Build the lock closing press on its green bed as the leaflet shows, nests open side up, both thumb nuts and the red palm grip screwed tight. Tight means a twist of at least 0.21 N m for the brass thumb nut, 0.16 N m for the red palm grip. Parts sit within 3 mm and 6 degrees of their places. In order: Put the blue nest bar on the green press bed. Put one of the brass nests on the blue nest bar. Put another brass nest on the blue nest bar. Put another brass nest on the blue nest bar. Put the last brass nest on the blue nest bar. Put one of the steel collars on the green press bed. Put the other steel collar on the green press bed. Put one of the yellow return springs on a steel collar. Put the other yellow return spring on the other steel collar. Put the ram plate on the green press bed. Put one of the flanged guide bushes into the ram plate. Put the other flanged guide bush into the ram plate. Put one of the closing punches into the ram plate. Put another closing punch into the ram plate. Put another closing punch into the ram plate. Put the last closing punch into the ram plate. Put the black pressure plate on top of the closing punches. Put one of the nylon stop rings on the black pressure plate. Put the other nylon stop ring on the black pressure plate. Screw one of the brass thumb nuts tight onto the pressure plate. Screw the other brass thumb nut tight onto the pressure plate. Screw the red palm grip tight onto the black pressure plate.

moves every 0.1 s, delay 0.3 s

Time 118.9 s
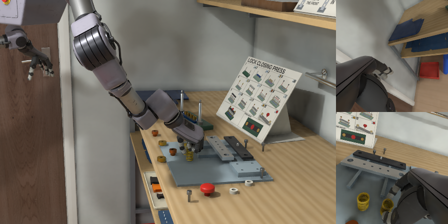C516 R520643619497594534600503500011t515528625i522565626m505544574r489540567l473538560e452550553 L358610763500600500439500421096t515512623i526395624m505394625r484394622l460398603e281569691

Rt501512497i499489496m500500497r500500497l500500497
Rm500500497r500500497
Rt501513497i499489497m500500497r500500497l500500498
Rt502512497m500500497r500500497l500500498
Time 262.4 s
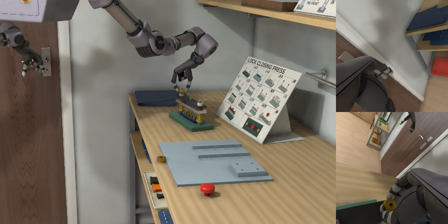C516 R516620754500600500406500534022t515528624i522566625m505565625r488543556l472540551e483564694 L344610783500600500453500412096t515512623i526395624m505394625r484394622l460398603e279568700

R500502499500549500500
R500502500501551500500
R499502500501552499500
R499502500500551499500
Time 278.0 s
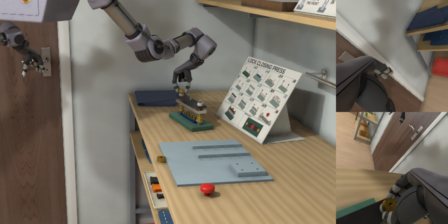C516 R516621754501600500418501557023t514528625i522566626m505565625r489540565l473538559e482568689 L344610783500600500453500412096t515512623i526395624m505394625r484394622l460398603e279568700

R499500500501556499500l500500498
R499500500500556499500t504517495m500492497r500500497l500500498
R499500500500557499500l500500498
R499500500500556499500
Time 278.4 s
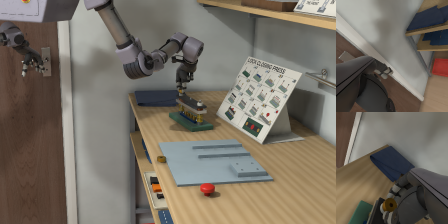C516 R516621754500600499485501599022t514528624i522566626m505565625r489540561l473538556e474580670 L344610783500600500453500412096t515512623i526395624m505394625r484394622l460398603e279568700

R499500501500557499500r500501498l500501498
R499500501500556499500
R499500501499556499500
R499499501499557499500r500501499l500501498
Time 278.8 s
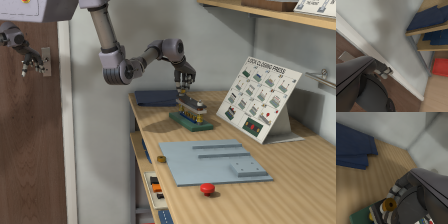C516 R516621754499600500562501578022t515528624i522566626m505565625r489540558l473538554e455587670 L344610783500600500453500412096t515512623i526395624m505394625r484394622l460398603e279569700

R500499501499557499500
R500499502499556499500
R500499502498557499500
R500499502499557499500
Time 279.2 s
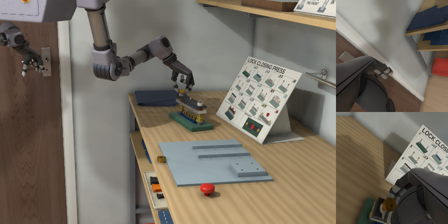C516 R516621754499600501600501508022t515528624i522566626m505564625r488542557l472539552e444585684 L344610783500600500453500412096t515512623i526395624m505394625r484394622l460398603e279569699

R501498501499553499500
R501498500499533500500
R501498501499513500500
hold
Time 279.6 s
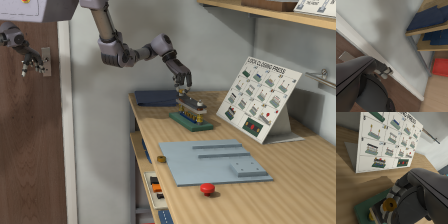C516 R516621754500600501574500432022t515528624i522566626m505564625r488542556l472539551e449575702 L344610783500600500453500412096t515512623i526395624m505394625r484394622l460398603e279569699

hold
hold
hold
R500498500500499500500t502509498i500495499m500496499
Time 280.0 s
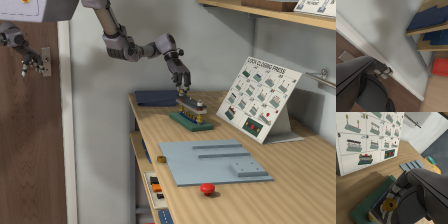C516 R516621754500600500559500419022t515528624i522565626m505564625r488542556l472539551e454569708 L344610783500600500453500412096t515512623i526395624m505394625r484394622l460398603e279568700

R500499500500498500500t500499500i500499500m500499500
R501499501500495500500i500501500m500501500
R500499501500490500500
R500500501500473501500t500500499i500501500m500501500
R499501500500456501500t500499500i500501500m500501500
R499501499500446500500t500495500i500505500m500504499
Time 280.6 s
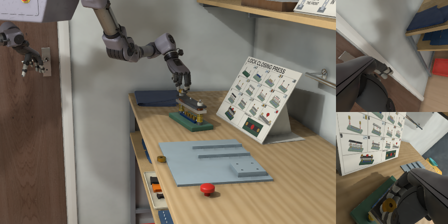C516 R516621754500600500562500421025t515526624i522566626m505565626r488542556l472539551e453570708 L344610783500600500453500412096t515512623i526395624m505394625r484394622l460398603e279568700

R499501498500446500500m500505499r500499505l500499504
R500500499501445500500t500498500i500503499l500499505
R500500499501445500500m500501500r500500506l500499506
R499501499501445500500r500499505l500499505
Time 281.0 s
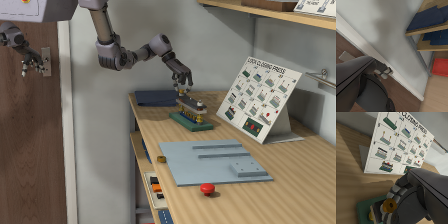C516 R516621755499600499594500466029t515525624i522569626m505568626r488542556l472539551e446579696 L344610783500600500453500412096t515512623i526395624m505394625r484394622l460398603e279568700

R500501499501444501500r500499504
R501500499501446501500r500499503
R501500499501446501500l500500501
R500500499500446501500
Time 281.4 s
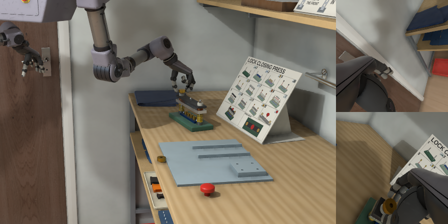C516 R515621754500600499589500545034t515523624i523571625m505572625r489541563l473538557e445586680 L344610783500600500453500412096t515512623i526395624m505394625r484394622l460398603e279568700

R500500499500445502500
R500500499501445502500
R501500499501445502500
R501500499500444502500
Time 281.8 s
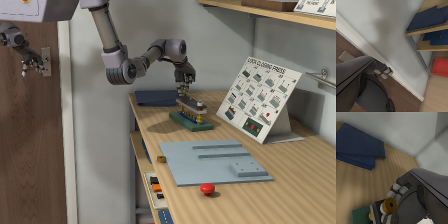C516 R515621754501600499530501595034t515523624i523571625m505571625r489540566l473538559e460586668 L344610783500600500453500412096t515512623i526395624m505394625r484394622l460398603e279568700

R501499500500445502500t500501500m500499500
R501499500500446502500t500504500i500496500m500496500
R500499500499448502500m500496500
R500498501499465502500t500504500m500496500
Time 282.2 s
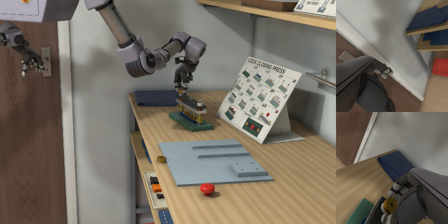C516 R516621754502600500452501588034t515523624i523571625m505571625r489540566l473538559e477577673 L344610783500600500453500412096t515512623i526395624m505394625r484394622l460398603e279568700

R499498500499484501500t500503500i500501500m500501500
R499500498499497501500t500503500
R499500499499507500500t500504500m500502500
R499501500499526500500t500502500i500499500m500498500
